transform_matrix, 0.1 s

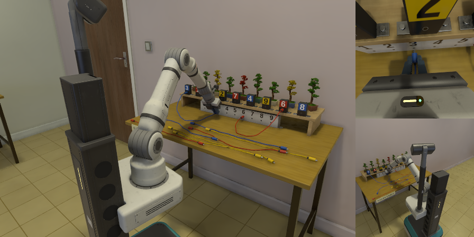R 733 245 34, 57 10 -82, 18 -98 1, 13. Base. Camera -370 -766 568, 57 74 -36, 78 -63 -4
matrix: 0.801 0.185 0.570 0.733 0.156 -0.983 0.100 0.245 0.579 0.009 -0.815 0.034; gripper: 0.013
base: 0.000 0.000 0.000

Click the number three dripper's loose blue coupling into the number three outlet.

matrix: 0.799 0.185 0.572 0.745 0.155 -0.983 0.101 0.247 0.580 0.008 -0.814 0.035; gripper: 0.000
